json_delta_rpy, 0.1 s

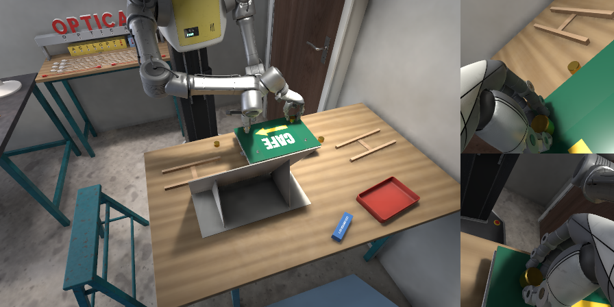R 535 14 89, 0 0 -100, -86 52 0, 18, tips 16 33 134, 26 68 135, 7 67 134, -11 47 60. L 578 234 89, 0 0 -100, -33 -95 0, 18, tips 16 -33 134, 27 -67 136, 6 -67 135, -11 -47 60. Base. Camera 1284 -437 819, -63 30 -71, 47 88 -4

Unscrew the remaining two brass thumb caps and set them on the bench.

{"right": {"position": {"x": 0.3, "y": 0.0, "z": 1.8}, "rotation": {"roll": 0.0, "pitch": 0.1, "yaw": -0.5}, "grip": 0.03}, "left": {"position": {"x": -0.2, "y": 1.0, "z": 0.7}, "grip": 0.03}}
